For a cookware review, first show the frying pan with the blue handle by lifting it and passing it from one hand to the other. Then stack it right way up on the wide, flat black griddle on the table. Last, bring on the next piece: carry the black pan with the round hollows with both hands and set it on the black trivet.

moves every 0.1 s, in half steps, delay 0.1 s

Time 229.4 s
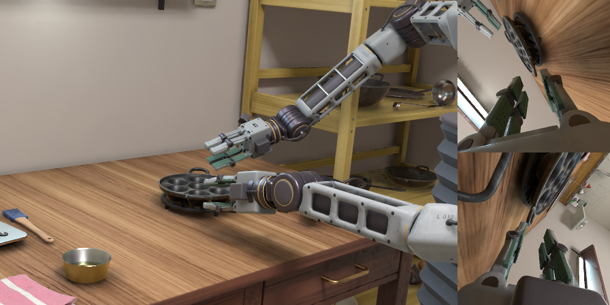C513 R503598682416536460481411459034e627510707 L507602600438529573504594466034e610578483

R535470440525508473500e540462502 L554460439e522514466
R530488431525506471540e506460498 L549464442e531506438
R525498441522504473536 L539472452503502500500e521502446
R519502453520500477500 L530484464e518504461
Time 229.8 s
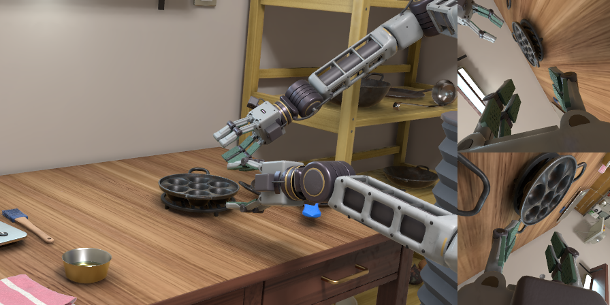C513 R510595670424558472463425446080e633502707 L518595588439529573505594466070e619581470

R517500459517500479500e474474495 L528480471e517500469
R520502457516500478500e475486497 L530482470e517498469
R521500449517498477500e476500498 L530480464e520496464
R522502443522494470500 L536476458e523494457
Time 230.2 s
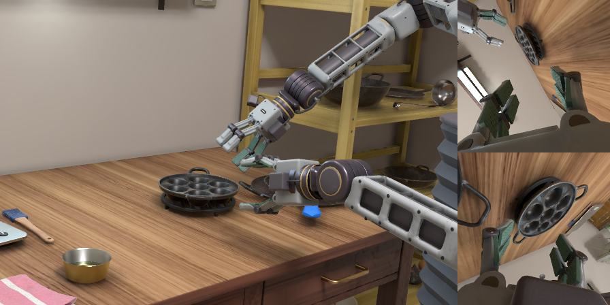C513 R513595661434573480452439437080e629498706 L523591581439529574504594466070e624581462

R524506433526492465500 L540476454e527492454
R525510431525490463500 L534480462e522494463
R520508431525488463500 L522484473e513494475
R518512435526486462500 L515490483e508496484
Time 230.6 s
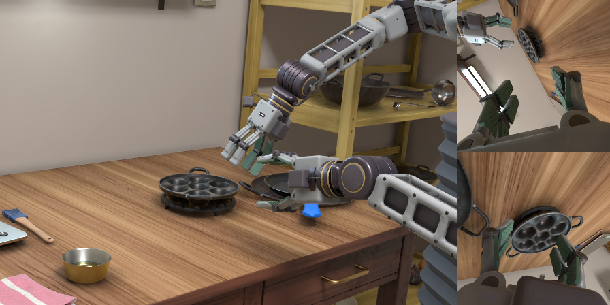C513 R518598647457590491445466424080e619506705 L530587573439529574504594466070e629580454

R517516437526484462500 Le501496492
R518520438525484463500
R514528449521486471500
R509538463515490481500 L503496498
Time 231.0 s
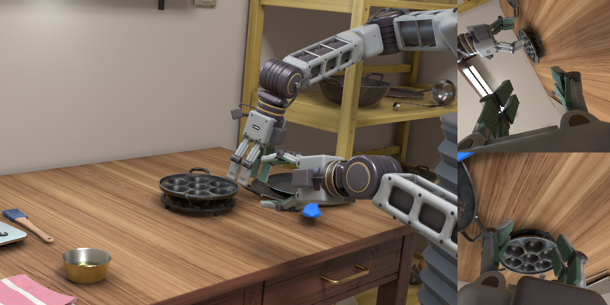C513 R521603635482598504450494414080e603521699 L531587573439529574504594467070e630580453

R505550481509494488500
R502552496
R501540502
R501526502
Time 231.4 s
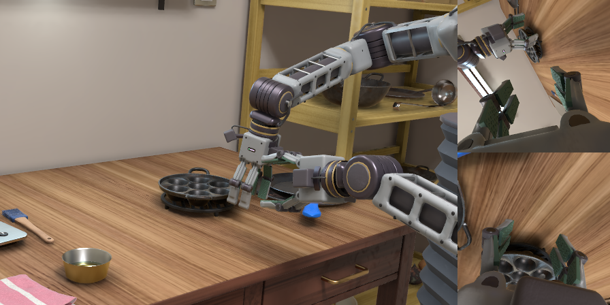C513 R522613633487599508452500412080e598528696 L531587572439529574504594467070e630580453

R502510499
hold
R500496497
hold
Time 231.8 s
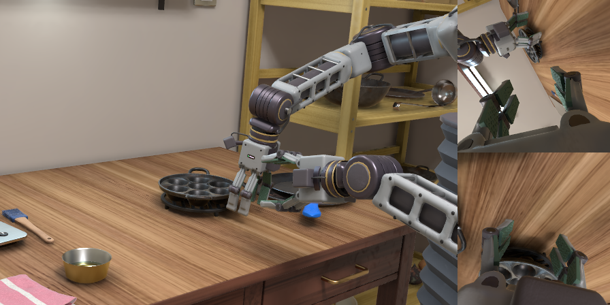C513 R522615633487599508452500412080e598529696 L531587572439529574504594467070e630580453

hold
hold
R500502500
R497510502
R490516507
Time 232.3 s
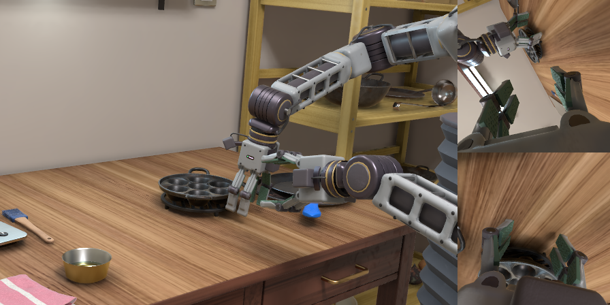C513 R521617633487599508452500412080e598529695 L531587572439529574504594467070e630580453

R483516511
R475510517
R469504522
R460498530
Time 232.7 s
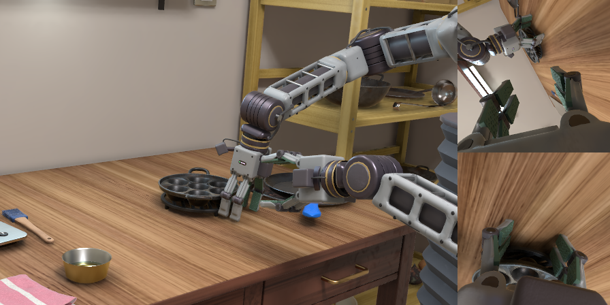C513 R516620636487599507452500412080e596531694 L531587572439529574504594467070e630580453

R453496544
R445496553
R445498553
R444496555
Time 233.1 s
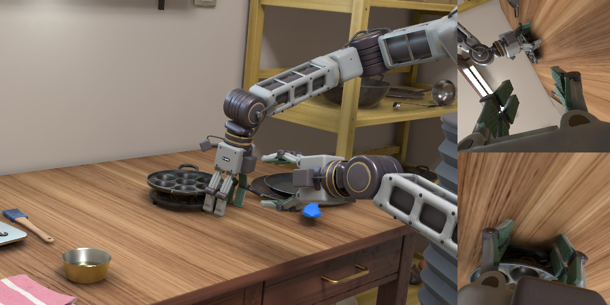C513 R506620645488599506453499412081e594532692 L531587572439529574504594467070e630580453

R444496555
R443496557
R443496557
R443496557
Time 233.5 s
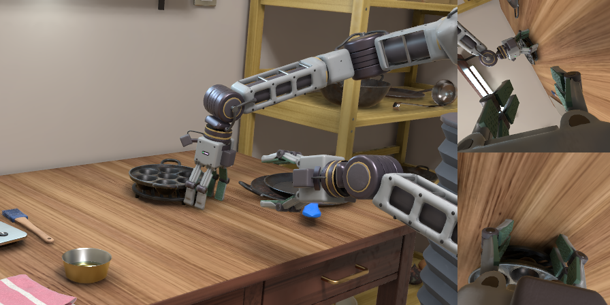C513 R494620655488599506453499412081e590534689 L531587572439529574504594467070e630580453

R446496554
R444498555
R445498557
R446498554
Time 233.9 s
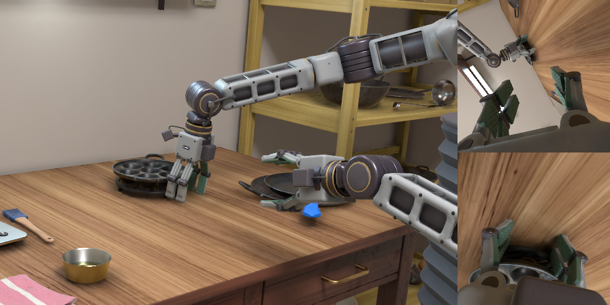C513 R482620666488599506453499412081e585537684 L531587572439529574504594467070e630580453

R446498554
R447498553
R451498551
R457498543
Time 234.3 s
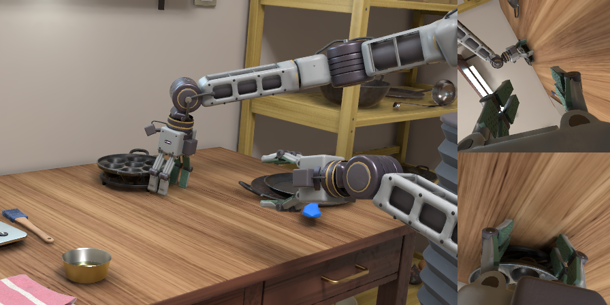C513 R471620676487599506452499412080e577538676 L531587572439529574504594467070e630580453

R466498534503502500500
R477500523
R491498512
R504496502
